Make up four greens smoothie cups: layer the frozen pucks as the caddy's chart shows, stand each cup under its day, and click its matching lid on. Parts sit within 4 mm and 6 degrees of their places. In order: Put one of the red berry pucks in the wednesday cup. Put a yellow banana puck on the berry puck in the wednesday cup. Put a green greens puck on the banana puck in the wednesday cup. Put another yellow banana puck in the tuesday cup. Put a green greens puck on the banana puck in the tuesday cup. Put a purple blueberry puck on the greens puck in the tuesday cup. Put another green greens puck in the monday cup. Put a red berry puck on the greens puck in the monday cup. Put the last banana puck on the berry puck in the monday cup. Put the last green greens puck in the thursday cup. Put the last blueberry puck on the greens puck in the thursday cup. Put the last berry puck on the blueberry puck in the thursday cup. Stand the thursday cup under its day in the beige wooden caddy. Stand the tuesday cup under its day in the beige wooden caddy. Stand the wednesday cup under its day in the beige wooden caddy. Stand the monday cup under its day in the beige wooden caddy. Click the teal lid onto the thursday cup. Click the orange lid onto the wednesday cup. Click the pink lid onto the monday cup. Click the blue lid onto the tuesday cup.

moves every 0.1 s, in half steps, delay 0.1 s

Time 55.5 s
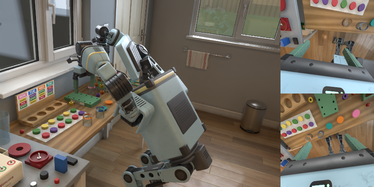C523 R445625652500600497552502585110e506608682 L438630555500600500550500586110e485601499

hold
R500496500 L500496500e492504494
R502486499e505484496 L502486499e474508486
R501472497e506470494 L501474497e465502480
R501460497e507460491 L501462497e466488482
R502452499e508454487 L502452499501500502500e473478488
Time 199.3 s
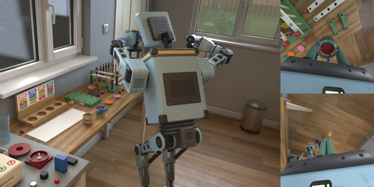C523 R614647774500600500598500521003e676612733 L496646771500600500591501541056e465608704

B500502506
B500505516
B500508528
B500512538
B500515548
B500518557
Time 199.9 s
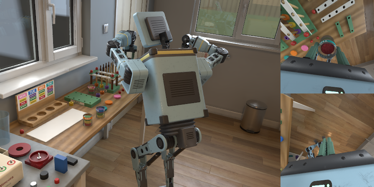C523 R601647777500600500596500528003e665612740 L483646765499600500588501548056e458608695

B500520565
B500521571
B500523576
B500524579
B500524580
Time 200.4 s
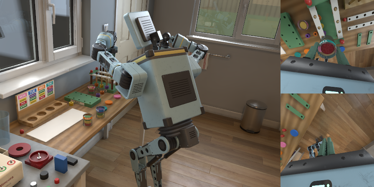C523 R556647777500600500586500551003e627612757 L445646736500600500573501568056e437608662

B499524579
B499523576
B500522572
B500520567
B500518560
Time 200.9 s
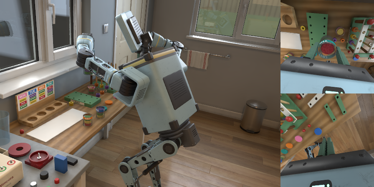C523 R505647762500600500568500573003e579612764 L410646692500600500551500586056e424608619

B500516551
B500513542
B500509531
B500506520
B500503509
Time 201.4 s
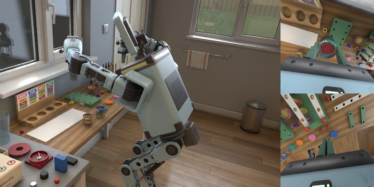C523 R475647745500600500553500585003e547612761 L395646659500600500534500594056e422608589

hold
hold
hold
hold
hold
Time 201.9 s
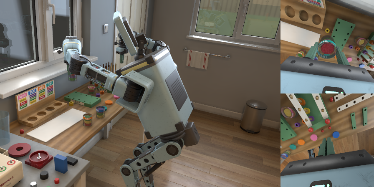C523 R474647745500600500552500585003e547612761 L395646657500600499533501594056e422608588

L494506496
L489516493
L483528487500502500500
L475538483
L467550478
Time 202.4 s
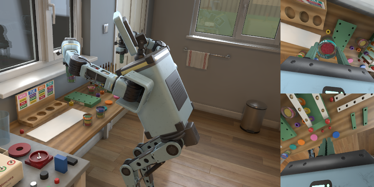C523 R474647745500600500552500585003e547612761 L392651655500600499534501594056e421611586

L458562472500502500500
L452572466502504499500
L449578465
L455572467500502500500
L466564476
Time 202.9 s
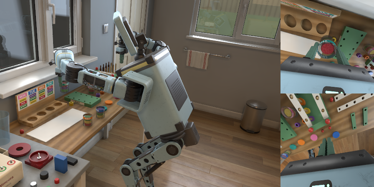C523 R474647744500600500552500585003e547612761 L381667648500600500536500593056e418619582

L478552485501502502500
L484540491
L489526493
L494516496
L497510499
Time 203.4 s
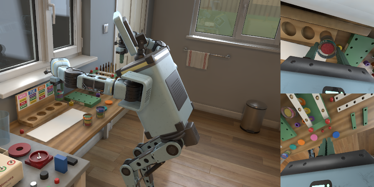C523 R474647744500600500552500585003e547612761 L375680644500600500537500593056e417626580

hold
hold
L500500500
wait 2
L497506497
L494512494
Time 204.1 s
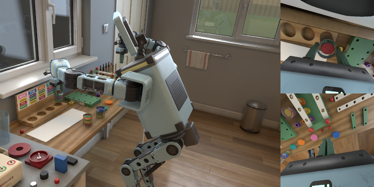C523 R474647745500600500552500585003e547612761 L374681644500600500537500593056e417627580

L491518493
L489520493
L492520496
L498518501
L501520502
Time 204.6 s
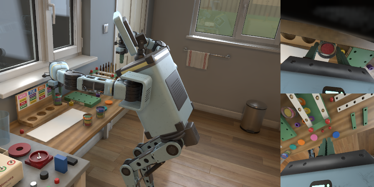C523 R474647744500600500552500585003e546612761 L372686642500600500537500593056e417629580

L500520500
L500518500
L500514500
L502510499
L502506499
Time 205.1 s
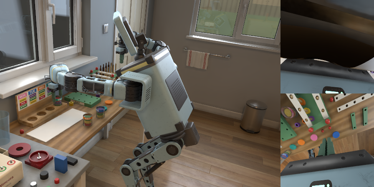C523 R474647745500600500552500585003e547612761 L372691642500600500537500593056e417632580

hold
hold
L500500500499500498500
L501500502
hold
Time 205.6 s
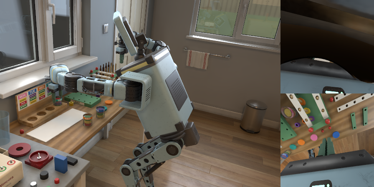C523 R474647745500600500552500585003e546612761 L372692642500600500537500593056e417632581

hold
hold
L501500502
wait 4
L501500502500500500512
hold
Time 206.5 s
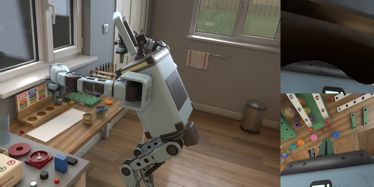C523 R474647744500600500552500585003e547612761 L372692643500600500537500593060e417632581

hold
hold
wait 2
L499484498
L504464499
L521446495
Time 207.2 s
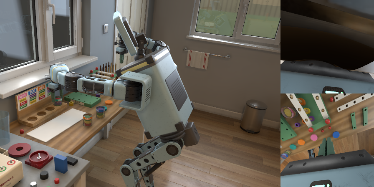C523 R474647745500600500552500585003e547612761 L372689643500600500537500593068e417632581

L542444487500500500505
L567460480
L589484475e493480432
L599498474
L601502473
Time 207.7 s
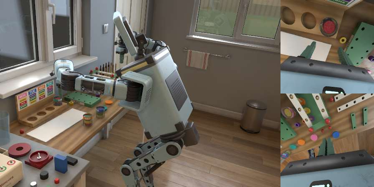C523 R474647744500600500552500585003e547612761 L392680637500600500537500593073e415624565

L601506473500498500500
L600506471
L600506471
L601506473501500497500e503496471
L603508474e502496476
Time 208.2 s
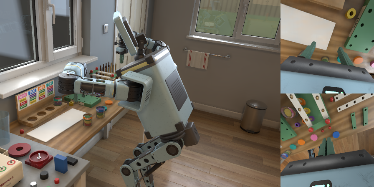C523 R474647744500600500552500585003e547612761 L416682631499600500536500593073e415624555

L601508473e502496489
L597506474499498498500
L589504477
L574504480
L556504484
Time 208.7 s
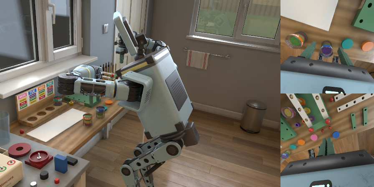C523 R474647744500600500552500585003e547612761 L441683624500600500535500593073e416624552

L539502490
L523502494
L512502498
hold
L502500499
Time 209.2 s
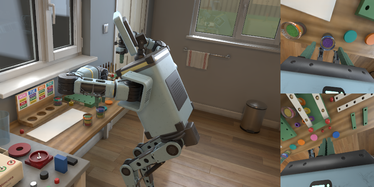C523 R474647745500600500552500585003e546612761 L449684622500600500536500593073e416624554

hold
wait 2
L503522501
L504542501e498520505
L504552501e498522505
L503546501
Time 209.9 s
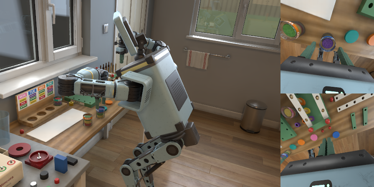C523 R474647745500600500552500585003e546613761 L449690622500600500535500594073e415628554

L501534502
L500520500
hold
L500502500
L500500500500500500480
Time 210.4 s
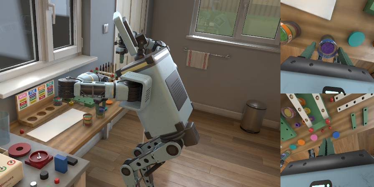C523 R474647744500600500552500585003e546612761 L449696622500600500535500593073e415631555

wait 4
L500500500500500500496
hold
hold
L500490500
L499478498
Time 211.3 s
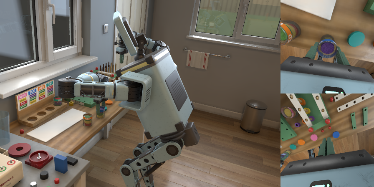C523 R474647745500600500552500585003e546613761 L449696622500600499535500594056e415630555

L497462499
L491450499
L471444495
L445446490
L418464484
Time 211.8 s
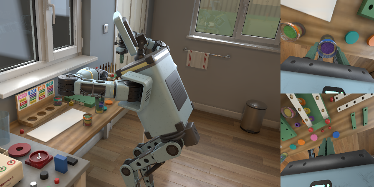C523 R474647745500600500552500585003e546612761 L447686622500600500536500593057e416625552

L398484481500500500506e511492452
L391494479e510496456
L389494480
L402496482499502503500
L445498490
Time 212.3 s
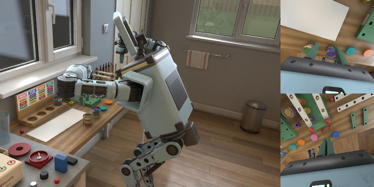C523 R474647744500600500552500585003e547612761 L421680617501600500536499593053e418623541

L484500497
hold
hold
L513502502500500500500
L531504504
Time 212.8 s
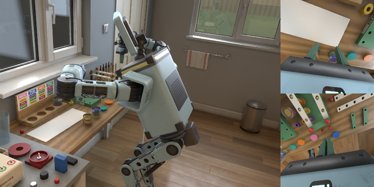C523 R474647745500600500552500585003e547612761 L414680615500600500536500593053e418623539

L549508508
L563510512500498500520
L572512511
L574510510
L563510510502500499500
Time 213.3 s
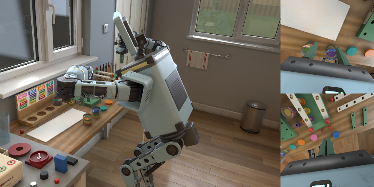C523 R474647745500600500552500585003e547612761 L427682617500600500536500593067e418624542

L548508509e497498520
L532506506e497496516
L520502502e500494511
L509500501e500500506
L503500501
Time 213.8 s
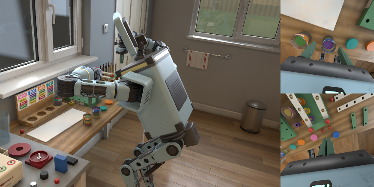C523 R474646745500600500552500585003e546612761 L439684619500600500536500593073e417624547

hold
L501498502
hold
L500500500
hold
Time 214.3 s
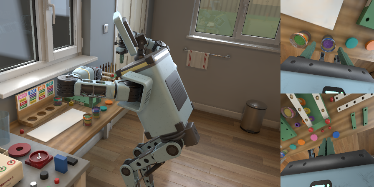C523 R474647745500600500552500585003e546613761 L439684619500600500535500593073e416624547

hold
L504508501
L509518501
L513528502
L516536503
L511542502
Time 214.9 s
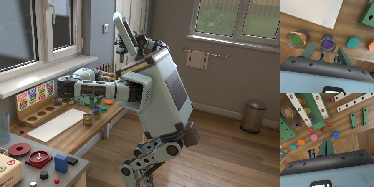C523 R474647745500600500552500585003e546613761 L441688620500600500535500593073e416626548

L504542501
L500530500
L500516500
L500506500
hold
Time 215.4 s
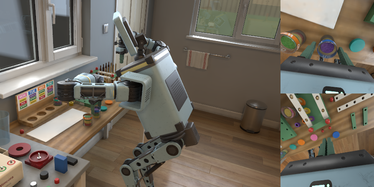C523 R474647745500600500552500585003e546613761 L442696620500600500536500593073e416632549

hold
L500500500500500500480
hold
hold
hold
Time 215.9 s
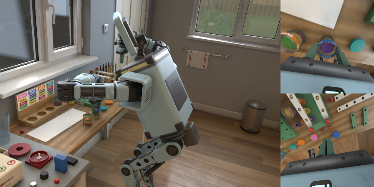C523 R474647744500600500552500585003e546613761 L442696620500600500536500593056e416632549

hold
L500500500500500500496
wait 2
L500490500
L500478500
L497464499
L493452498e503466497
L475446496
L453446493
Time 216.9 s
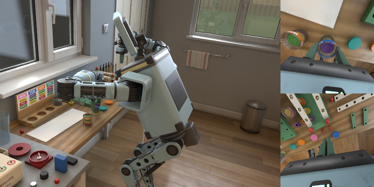C523 R474647744500600500552500585003e546612761 L441688620500600500536500593056e416626547

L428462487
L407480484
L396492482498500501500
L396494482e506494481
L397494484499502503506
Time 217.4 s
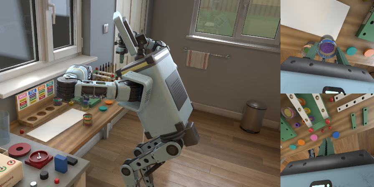C523 R474647744500600500552500585003e547612761 L422681616501600500536500593057e418624540

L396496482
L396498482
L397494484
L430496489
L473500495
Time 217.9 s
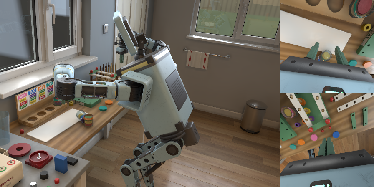C523 R474647744500600500552500585003e547612761 L394679611500600500536500593053e418624539

hold
hold
L508502497503504503500
L519504493505508507500
L533504491508514512500
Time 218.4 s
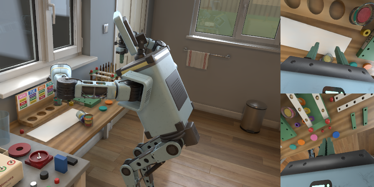C523 R474647745500600500552500585003e547612761 L392679610499600501538499592053e419625537

L543506489512520515529
L549508489512522517500
L553508488513524519500
L555508487514524521500
L557508486516524520500
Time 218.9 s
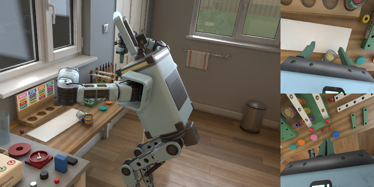C523 R474647745500600500552500585003e547612761 L404681607484598513555498583082e425627523

L555510487515524518500
L550514486512524517500
L541520490510520516500
L533524492508514512500e520510474
L521518495505508507500
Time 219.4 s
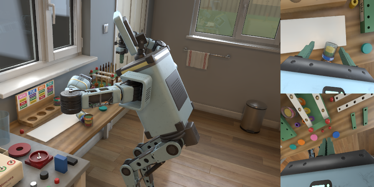C523 R474647744500600500552500585003e547612761 L417685604473592528571500570082e432631512

L512510498503506503500
L506508500
L504504499
hold
L500500500
